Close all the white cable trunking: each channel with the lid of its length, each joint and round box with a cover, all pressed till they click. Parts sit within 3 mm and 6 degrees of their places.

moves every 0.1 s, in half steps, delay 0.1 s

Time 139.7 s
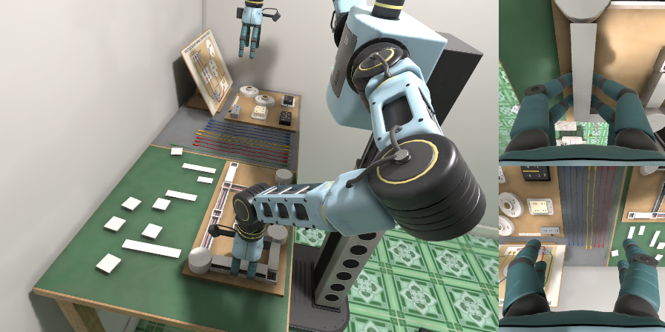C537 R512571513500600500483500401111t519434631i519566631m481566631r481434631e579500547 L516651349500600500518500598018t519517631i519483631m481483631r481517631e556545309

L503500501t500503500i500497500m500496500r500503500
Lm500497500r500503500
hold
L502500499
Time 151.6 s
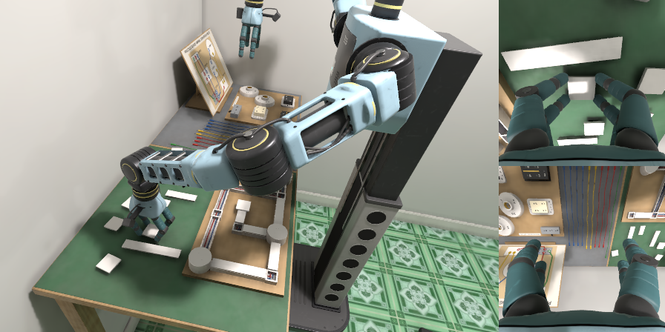C537 R512571513500600500483500401111t519434631i519566631m481566631r481434631e579500547 L453656378500600500404500528035t519525630i519474631m481474631r481526631e515568346

L504470498t500492498
L506450499500506500500
L512436498500514500500
L526436490500526500500
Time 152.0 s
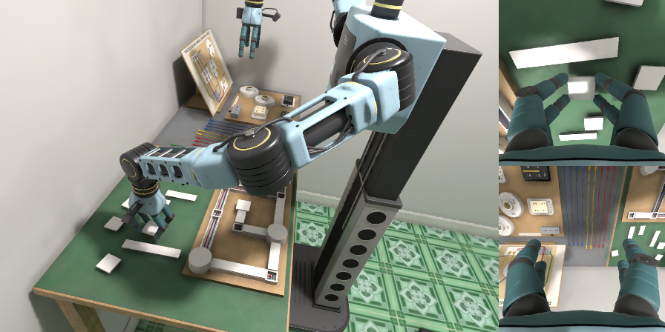C537 R512571513500600500483500401111t519434631i519566631m481566631r481434631e579500547 L454652377500600500404500529035t519525630i519474631m481474631r481526631e516566344

L543448483500536500500
L563468474502542499500
L578484468501544497500
L590496464501544497500
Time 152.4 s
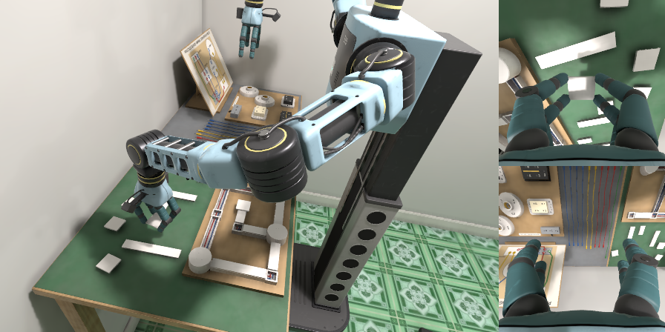C537 R512571513500600500483500401111t519434631i519566631m481566631r481434631e579500547 L460642375499600500411499546035t519525630i519474631m481474631r481525631e520560334

L595500461499544498500
L598500462501544497500
L598500462501544497500
L598500462501544497500
